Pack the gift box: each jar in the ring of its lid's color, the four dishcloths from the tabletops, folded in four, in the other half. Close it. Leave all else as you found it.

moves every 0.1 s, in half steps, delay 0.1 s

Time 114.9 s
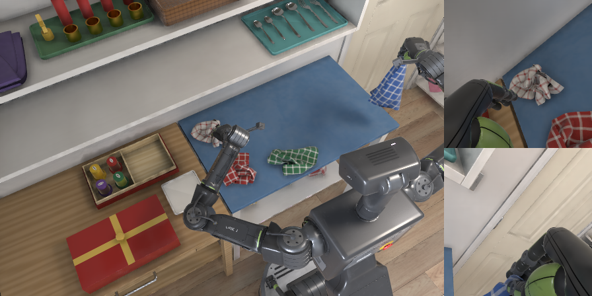C557 R659742504503591542506458590000t513538625i521551626m504549626r488547621l472549609e706754427 L495800450500600499545499411096t515512623i521394624m504394625r487393622l472396602e471779365

B500466501
B500472501
B500477500
B500483500
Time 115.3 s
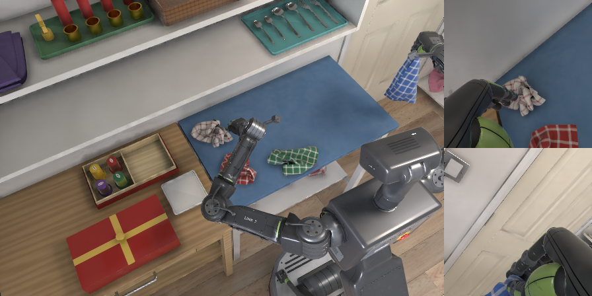C557 R672742510503591542506458590000t513538625i521551626m504549626r488547621l472549609e719754433 L509800456500600499545499411096t515512623i521394624m504394625r487393622l472396602e485779372

B500488500
hold
hold
hold
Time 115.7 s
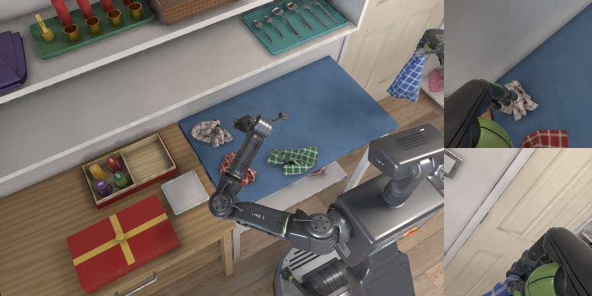C557 R677742513503591542506458590000t513538625i521551626m504549626r488547621l472549609e724754436 L514800459499600499545499411096t515512623i521394624m504394625r487393622l472396602e490779374

hold
hold
hold
hold
